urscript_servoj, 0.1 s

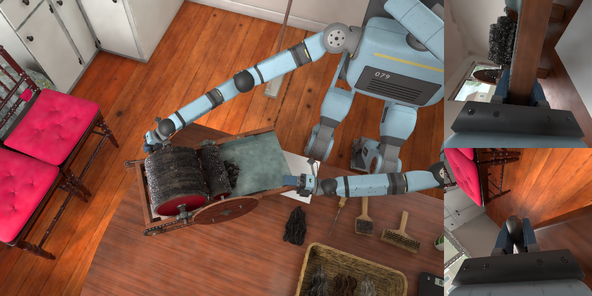R joints 41 51 -7 41 25 -56 -63, 632 -923 42, 36 -50 -79, -46 64 -62, 20. L joints 71 -5 -100 63 56 17 109, 614 -301 123, 21 -98 0, 0 0 -100, 31. Torso joints 128. Camera 1180 -351 1420, -43 -17 -89, -34 94 -1
servoj([0.7102, 0.8858, -0.1185, 0.7115, 0.4374, -0.9726, -1.1029]) # right
rq_move(201) # right
servoj([1.2340, -0.0881, -1.7530, 1.1076, 0.9805, 0.2967, 1.9047]) # left
rq_move(171) # left
set_torso([0.128])

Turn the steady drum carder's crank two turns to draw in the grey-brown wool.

servoj([0.5646, 0.8916, -0.0368, 0.8858, 0.5129, -1.1632, -1.0823]) # right
rq_move(255) # right
servoj([1.2329, -0.0888, -1.7546, 1.1065, 0.9806, 0.2971, 1.9054]) # left
rq_move(255) # left
set_torso([0.129])
